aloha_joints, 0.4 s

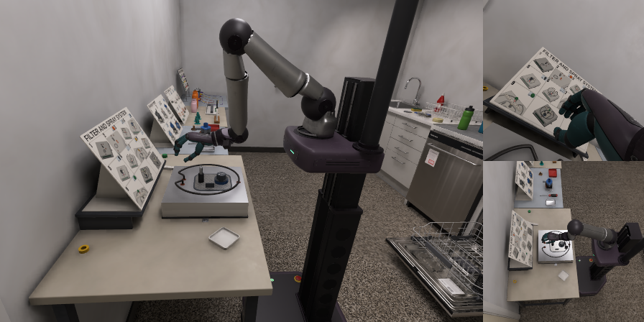R joints -6 58 -24 128 -10 -81 21, 542 -75 205, 62 0 -79, 79 -4 62, 26, tips 15 26 124, 20 67 125, 4 67 125, -12 68 121, -27 70 109. Torso joints 884. Base. Camera 415 853 589, -10 -91 -40, -99 9 6
[-0.103, 1.005, -0.416, 2.227, -0.182, -1.412, 0.372, 0.28, 0.015, 0.026, 0.124, 0.020, 0.067, 0.125, 0.004, 0.067, 0.125, -0.012, 0.068, 0.121, -0.027, 0.070, 0.109, 0.884, 0.000, 0.000, 0.000]

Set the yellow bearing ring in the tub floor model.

[-0.102, 1.004, -0.417, 2.232, -0.184, -1.418, 0.372, 0.27, 0.015, 0.026, 0.124, 0.020, 0.067, 0.125, 0.004, 0.067, 0.125, -0.012, 0.069, 0.121, -0.027, 0.070, 0.109, 0.884, 0.039, 0.006, -0.001]
